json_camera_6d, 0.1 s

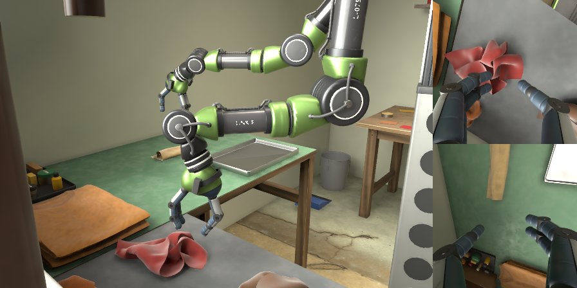R -171 -122 1447, -22 88 42, 84 39 -39, 70, tips 0 -44 145, 12 43 147, -12 43 147. L -55 186 869, -19 92 34, 94 27 -20, 44, tips 0 31 146, 12 -30 146, -12 -30 146. Base. Camera 534, -1 -95 -30
{"right": {"position": [-0.171, -0.122, 1.447], "rotation": [0.502, -0.266, 0.823, 0.837, 0.388, -0.386], "gripper": 0.070, "thumb": [0.000, -0.044, 0.145], "index": [0.012, 0.043, 0.147], "middle": [-0.012, 0.043, 0.147]}, "left": {"position": [-0.055, 0.186, 0.869], "rotation": [0.281, -0.277, 0.919, 0.940, 0.274, -0.205], "gripper": 0.044, "thumb": [0.000, 0.031, 0.146], "index": [0.012, -0.030, 0.146], "middle": [-0.012, -0.030, 0.146]}, "base": [0.000, 0.000, 0.000]}

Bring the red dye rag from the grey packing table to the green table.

{"right": {"position": [-0.171, -0.122, 1.447], "rotation": [0.502, -0.266, 0.823, 0.837, 0.388, -0.386], "gripper": 0.070, "thumb": [0.000, -0.044, 0.145], "index": [0.012, 0.043, 0.147], "middle": [-0.012, 0.044, 0.147]}, "left": {"position": [-0.050, 0.195, 0.864], "rotation": [0.467, -0.244, 0.850, 0.873, 0.280, -0.400], "gripper": 0.044, "thumb": [0.000, 0.031, 0.146], "index": [0.012, -0.030, 0.146], "middle": [-0.012, -0.030, 0.146]}, "base": [0.000, 0.000, 0.000]}
